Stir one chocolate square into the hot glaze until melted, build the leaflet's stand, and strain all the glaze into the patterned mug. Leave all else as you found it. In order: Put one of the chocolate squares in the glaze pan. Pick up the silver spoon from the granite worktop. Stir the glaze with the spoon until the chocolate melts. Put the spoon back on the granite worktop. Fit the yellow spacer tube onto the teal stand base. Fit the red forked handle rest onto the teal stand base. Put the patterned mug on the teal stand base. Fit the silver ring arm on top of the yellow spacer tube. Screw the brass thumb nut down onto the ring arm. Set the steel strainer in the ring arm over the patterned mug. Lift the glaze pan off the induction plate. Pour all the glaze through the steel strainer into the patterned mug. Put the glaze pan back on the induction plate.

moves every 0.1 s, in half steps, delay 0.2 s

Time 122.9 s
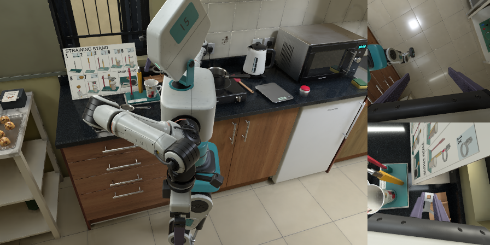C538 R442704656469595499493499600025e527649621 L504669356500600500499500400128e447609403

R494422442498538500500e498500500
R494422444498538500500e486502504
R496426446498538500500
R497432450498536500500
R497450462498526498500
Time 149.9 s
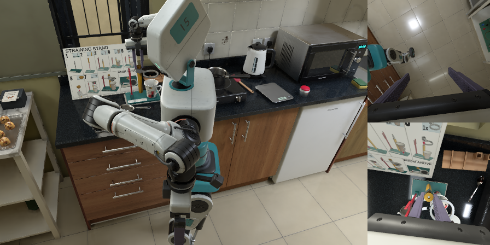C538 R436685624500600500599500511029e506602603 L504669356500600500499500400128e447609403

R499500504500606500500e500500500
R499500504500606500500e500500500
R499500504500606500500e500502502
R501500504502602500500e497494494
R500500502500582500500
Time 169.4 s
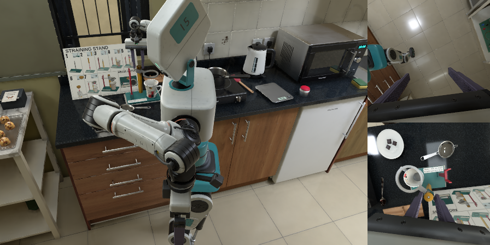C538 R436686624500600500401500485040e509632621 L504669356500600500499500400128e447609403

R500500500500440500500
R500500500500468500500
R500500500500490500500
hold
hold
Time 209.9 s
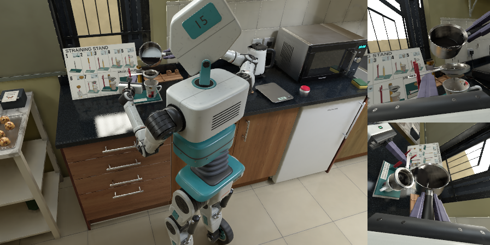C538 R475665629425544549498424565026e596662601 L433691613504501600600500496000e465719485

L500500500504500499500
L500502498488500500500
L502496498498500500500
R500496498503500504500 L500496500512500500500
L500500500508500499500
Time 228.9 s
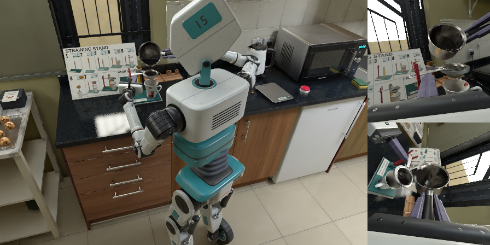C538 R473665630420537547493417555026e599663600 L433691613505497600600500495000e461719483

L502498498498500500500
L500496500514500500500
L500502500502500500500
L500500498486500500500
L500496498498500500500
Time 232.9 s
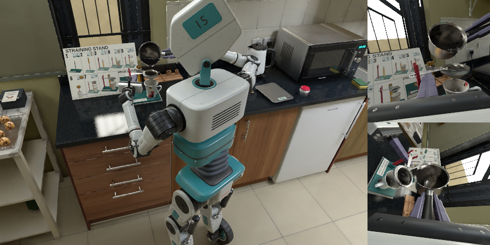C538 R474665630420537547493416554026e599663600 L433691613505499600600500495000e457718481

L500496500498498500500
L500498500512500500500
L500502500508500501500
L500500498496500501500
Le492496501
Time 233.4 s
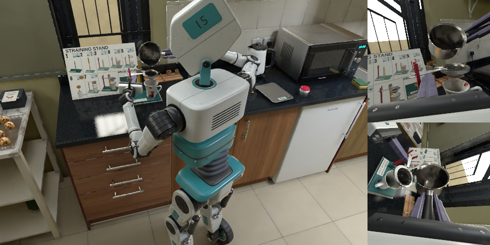C538 R473665630420537547493416554026e599663600 L433691613504497600600500496000e457718480

hold
hold
hold
hold
hold
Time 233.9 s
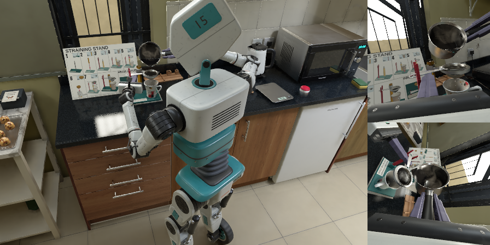C538 R473665630420537547493416554026e599663600 L433691613504500600600500496000e456718480

hold
hold
hold
hold
hold
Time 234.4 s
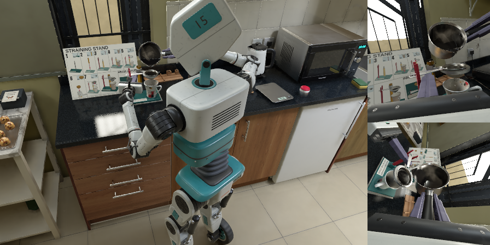C538 R473665630420537547493416554026e599663600 L433691613504500600600500496000e456718480

hold
hold
L500498500506500499500
L500498500508500499500
L502502498496500501500
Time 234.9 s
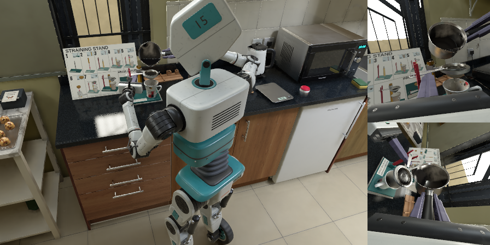C538 R473665630420537547493416554026e599663600 L433691613504498600600500496000e456718480

L502500498484500500500
L500496500496500501500
L500496500512500500500
L500502498504500499500
L500502498488500500500
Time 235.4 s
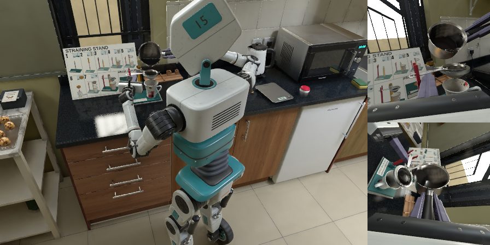C538 R473665630420537547493416554026e599663600 L433691613504500600600500496000e455718481

L502496500498500500500
L500496500512500500500
L500502498502500500500
L500502498488500500500
L500496500498500500500
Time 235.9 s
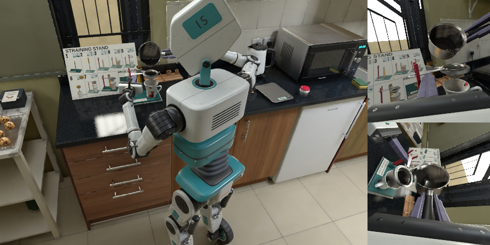C538 R473665630420537547493416554026e599663600 L433691613504498600600500496000e455718480

L500496502512500500500
L500502500502500500500
L499502496488500500500
L502496498498500500500e493498497
L502496500514500500500e492502487
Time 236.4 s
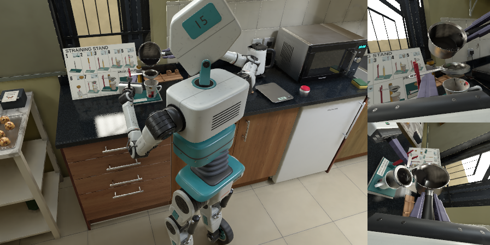C538 R473665630420537547493416554026e599663600 L433691613504501600600500496000e455718480

L500502500504500499500
L498502498488500500500
L502496500498500500500
L500496500512500500500
L498502498502500500500
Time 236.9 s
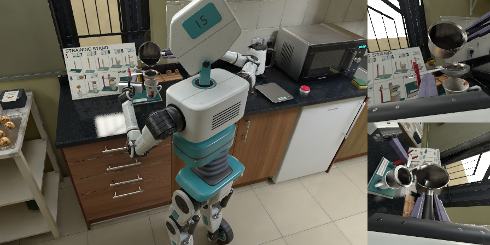C538 R473665630420537547493416554026e599663600 L433691613505502600600500495000e454717480

L500500498488500500500
L502496500498500500500
L502496500512500500500
L500502498502500500500
L500502498488500500500
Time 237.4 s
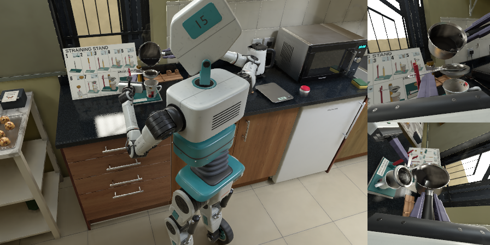C538 R474665630420537547493416554026e599663600 L433691613505500600600500495000e453717480

L500496500498500500500
L500496500512500500500
L500502498502498500500
L500502498488498500500
L502496500498500500500
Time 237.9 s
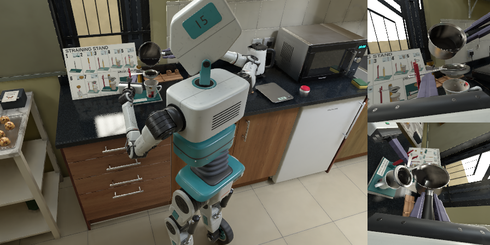C538 R473665630420537547493416554026e599663600 L433691613505498600600500495000e453717479

L500496500512500500500
L498502498502500500500
L500502498488500500500
L502496500498500500500
L502496500512500500500e488500488
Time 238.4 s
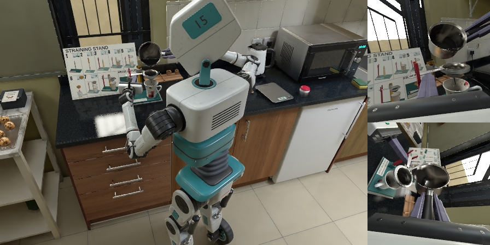C538 R473665630420537547493416554026e599663600 L433691613504501600600500496000e453718479

L500502498502500500500
L498502498488500502500
L502496500498500500500
L500496500512500498500
L500502498502500500500
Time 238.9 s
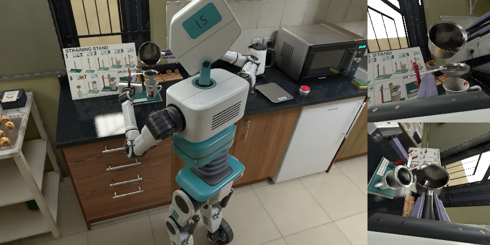C538 R473665630420537547493416554026e599663600 L433691613504502600600500496000e452717479

L500502498488500502500
L502496500498500500500
L500496502514500500500
L498502500508500499500
L497502496496500501500
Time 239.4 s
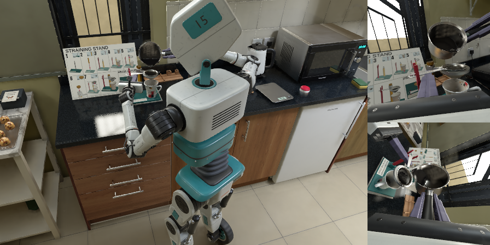C538 R474665630420537547493416554026e599663600 L433691613504500600600500496000e451717479

L500498498494500501500
hold
hold
hold
hold
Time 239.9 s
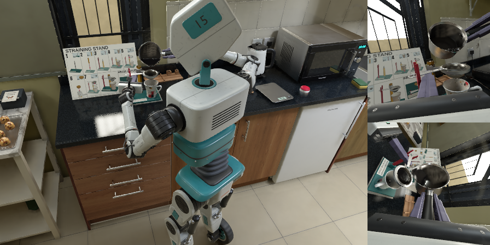C538 R473665630420537547493416554026e599663600 L433691613504500600600500496000e451717478

L502498500506500499500
L502496500510500499500
L502500498496500501500
L500502498484500502500
L500498500498500500500
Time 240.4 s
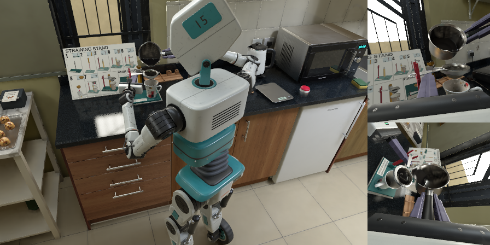C538 R473665630420537547493416554026e599663600 L433691613504497600600500496000e451717478

L500498500512500498500
R500496500503498504500 L500502498502500500500
L500500498488500502500
L502496500498500500500
R500496498 L500498500512500500500
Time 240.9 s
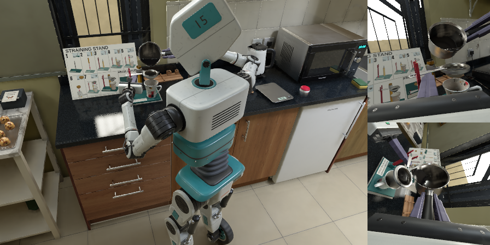C538 R473665630419536546493416553026e599663600 L433691613504501600600500496000e451717478

L500502498502500500500
L500500498488500500500
L502496500498500500500
L500498500512500500500
L498502498502500500500
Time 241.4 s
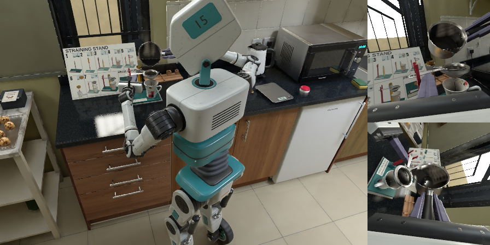C538 R473665630419536546493416553026e599663600 L433691613505503600600500495000e451716479

L500502498488500500500
L502496500498500500500
L500496500514498500500e492502489
L498502498504498499500
L499502496488500500500
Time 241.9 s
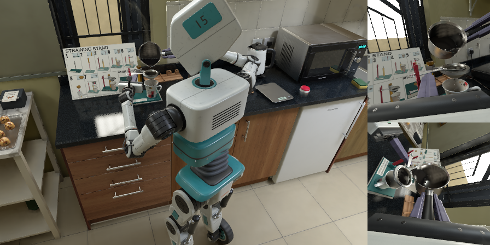C538 R473665630419536546493416553026e599663600 L433691613505500600600500495000e450716478

L502496500498502500500
L500496502512500500500
L498502500502500500500
L502502498488500500500
L502496498498500500500
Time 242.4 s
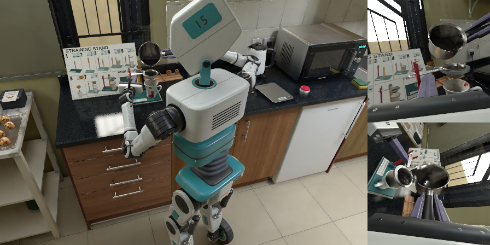C538 R473665630419536546493416553026e599663600 L433691613504498600600500496000e449716477

L500496500512500500500
L498502498502500500500
L500500498488500500500
L502496500498500500500
L502496500512500500500
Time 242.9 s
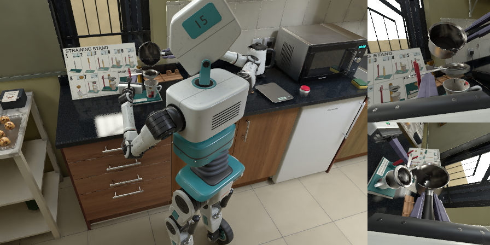C538 R473665630419536546493416553026e599663600 L433691613505502600600500495000e449716478

L500502498502500500500
L500502498488500500500
L502498500498500500500
L500496502512498500500
L498500500502500500500
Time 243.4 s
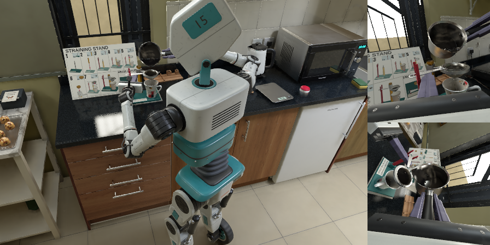C538 R473665630419536547493416553026e599663600 L433691613505502600600500495000e449716478

L499500496488500502500
L502498498498500500500
L500496502514500498500
L498502500502500500500
L499502496488500502500
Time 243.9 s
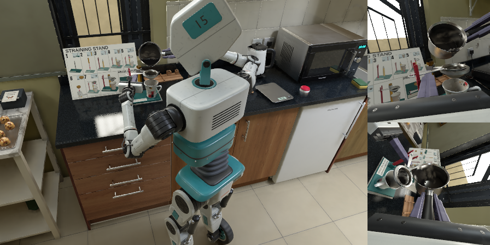C538 R473665630419536546493416553026e599663600 L433691613505498600600500495000e449716477

L502496498498500500500
L500496502512500500500
L500502500502500500500
L499502496488500500500
L502496498498500500500
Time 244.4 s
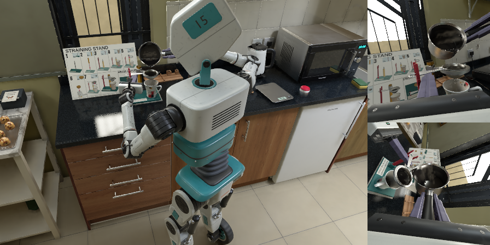C538 R473665630419536546493416553026e599663600 L433691613505498600600500495000e448716477

L500496502514500500500
L498500500508498499500
L498500498496498501500
L500498498494500501500
hold
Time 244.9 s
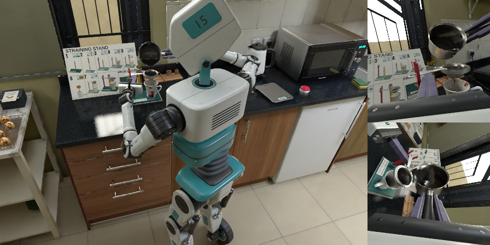C538 R473665630419536546493416553026e599663600 L433691613504498600600500496000e448716477

hold
hold
hold
hold
L502498500506500499500
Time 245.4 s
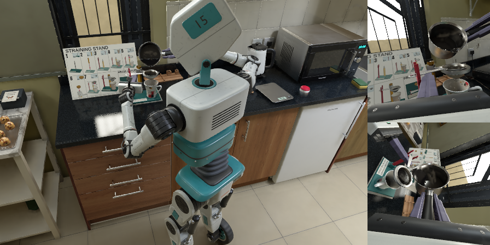C538 R473665630419536546493416553026e599663600 L433691613504500600600500496000e449716477

L502498500508500499500
L502502500496500501500
L502502498486500502500
L502498498498500500500
L500496500512500498500e486498490
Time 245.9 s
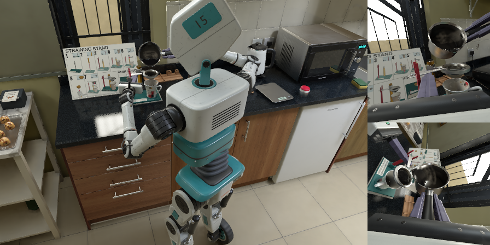C538 R473665630419536546493416553026e599663600 L433691613504501600600500496000e449716477

L498500500502500500500
L498502498488500502500
L502496500498500500500
L502496500512500500500
L500502498502500500500
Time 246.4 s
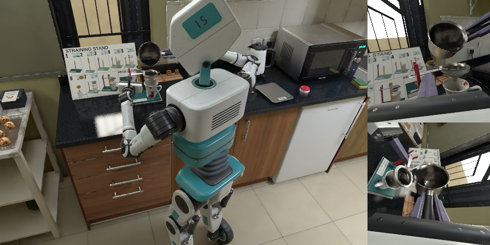C538 R473665630419536547493416553026e599663600 L433691613504501600600500496000e447715477

L497502496488500500500
L502496500498500500500
L500498502512500500500
L500504500502500500500
L499500496488500500500
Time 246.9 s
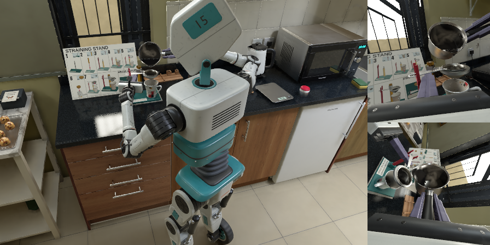C538 R473664630419536546493416553026e599663600 L433691613504500600600500496000e447715477

L502496498498500500500
L500496500512500500500
L500502500502500500500
L500502498488500500500
L502496500498500500500
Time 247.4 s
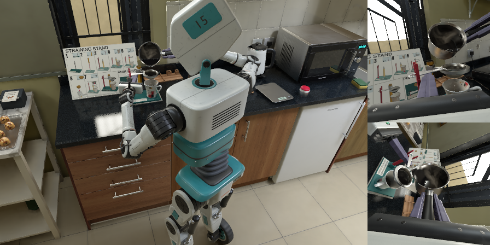C538 R473665630419536546493416553026e599663600 L433691613504498600600500496000e447715476

L500496500514500500500
L498502498502500500500
L500502498488500500500
L502496500498500500500
L500498500512500500500
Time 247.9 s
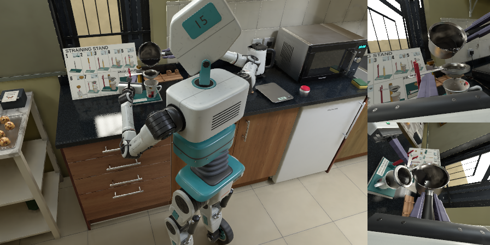C538 R473665630419536546493416553026e599663600 L433691613505502600600500495000e447715477

L498502498502500500500
L500502498488500502500
L502496500498500500500
L502496500512498498500
L500502498502498500500
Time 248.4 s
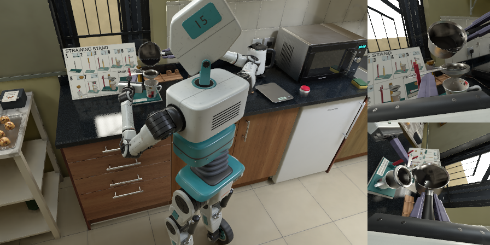C538 R473665630419536546493416553026e599663600 L433691613505502600600500495000e447715477

L500502498488500502500
L500496500498500500500
L500496500512500500500
L500502498502500500500
L500502498488500500500
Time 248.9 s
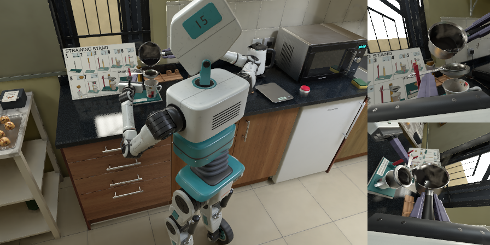C538 R473665630419536546493416553026e599663600 L433691613504500600600500496000e447715477

L502496500498500500500
L500496500514500500500
L500502498504500499500
L500502498488500500500
L502496500498500500500
